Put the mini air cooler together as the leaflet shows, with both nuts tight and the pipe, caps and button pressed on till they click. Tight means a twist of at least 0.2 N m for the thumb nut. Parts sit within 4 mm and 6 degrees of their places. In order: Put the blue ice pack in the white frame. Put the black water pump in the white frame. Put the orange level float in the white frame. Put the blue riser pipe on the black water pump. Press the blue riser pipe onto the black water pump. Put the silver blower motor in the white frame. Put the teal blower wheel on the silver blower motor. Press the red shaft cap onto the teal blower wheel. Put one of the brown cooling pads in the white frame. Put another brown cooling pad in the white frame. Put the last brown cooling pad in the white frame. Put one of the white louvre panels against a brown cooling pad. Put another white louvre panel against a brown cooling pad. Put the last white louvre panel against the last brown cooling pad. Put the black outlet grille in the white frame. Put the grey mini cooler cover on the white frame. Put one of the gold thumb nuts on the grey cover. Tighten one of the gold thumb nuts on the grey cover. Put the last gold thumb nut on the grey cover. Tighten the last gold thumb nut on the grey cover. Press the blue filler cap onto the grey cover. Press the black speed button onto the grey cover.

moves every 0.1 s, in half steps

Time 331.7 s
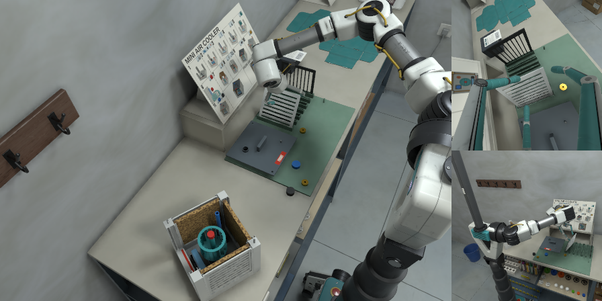C551 R546758531529580553520549415090t500477699i557533699m443532699e606663498

R510484510446432482500i489494500m511494500
R508486514451428481500i490494500m511494500
R508490514456424483500i489494500m511494500
R506492515457422485500i490494500m511494500
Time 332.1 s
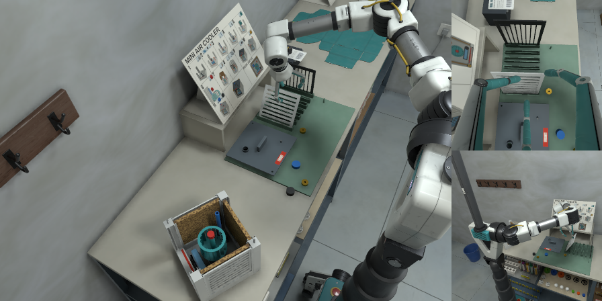C551 R547757533520591536559519421068t500477699i543525699m458524699e617662500

R507494512459420488500i490494500m510494500
R505492513461420492500i490494500m510494500
R508494514463418495500i490494500m510494500
R506494515463418500500i490494500m510494500
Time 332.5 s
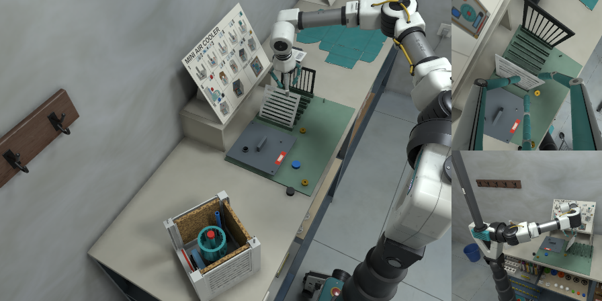C551 R547757534513596523586500450050t500477699i531518699m469518699e624664501

R507498517465416503500i494497500m505497500e526514502
R505498518468416508500t500509497i490494497m510494497
R505502522470416512500t500500501i499499500m501499500
R505504522472416515500t500500501i499499500m501499500
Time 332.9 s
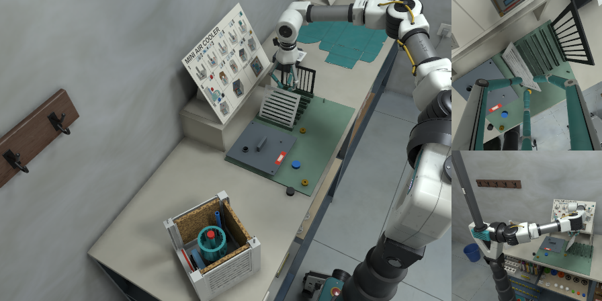C551 R547757537503600506600497497030t500482698i520512698m481511698e628666501

R506510524472416520500t500506499i489494498m510494498
R503510526474416523500t500498500i499499501m501500501
R504514528476418527500
R504514528478420530500
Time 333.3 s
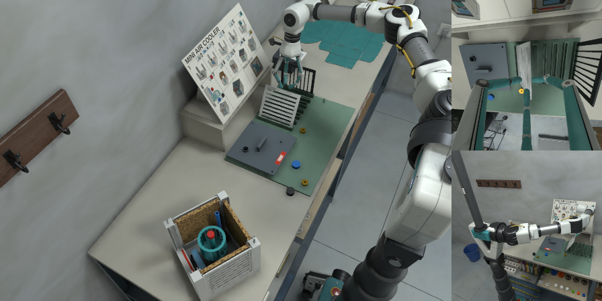C551 R547759541492599486586514550030t500479699i518510699m482511699e627672501

R503514526482426533500
R504512523485434531500
R504508516489450526500
R503506510493464520500
